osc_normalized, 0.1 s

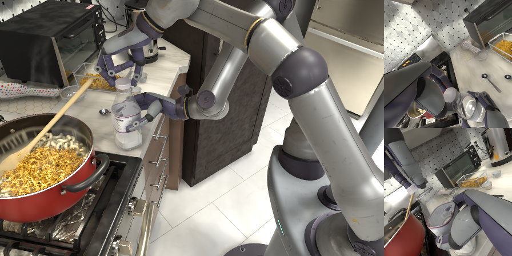R 591 -100 88, 82 46 -35, 49 -87 1, 66, tips 17 11 137, 26 93 138, 6 94 138, -16 94 134. L 588 -105 210, 6 4 -100, -100 -2 -6, 35, tips 17 -25 136, 25 -76 138, 5 -76 137, -11 -28 71. Camera 432 522 579, -3 -77 -64, -100 0 6

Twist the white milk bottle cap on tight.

[0.000, 0.000, 0.000, 0.000, 0.000, 0.000, 0.08, 0.002, 0.007, -0.005, -0.001, -0.012, -0.006, 0.000, -0.015, -0.002, 0.000, 0.000, 0.000, -0.003, 0.002, 0.005, -0.020, -0.036, -0.002, 0.61, 0.000, 0.000, 0.000, 0.000, 0.000, 0.000, 0.000, 0.000, 0.000, 0.000, 0.000, 0.000]
